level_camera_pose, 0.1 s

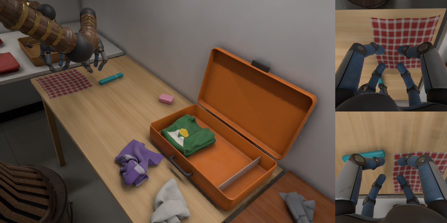R -358 728 1306, 0 100 -1, -99 0 12, 50, tips 0 -35 179, 35 0 179, 0 35 179, -35 0 179. L -536 711 1252, 1 100 0, -99 1 12, 50, tips 0 35 179, 35 0 179, 0 -35 179, -35 0 179. Base. Camera 850, 5 61 79, 100 -8 0
R410682577500600499401500512050t500500500i500500500m500500500r500500500 L366678563501600500401501512050t500500500i500500500m500500500r500500500 B500500500

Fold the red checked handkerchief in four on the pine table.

R402686583500600500401500512050 L358682562500600500401500512050
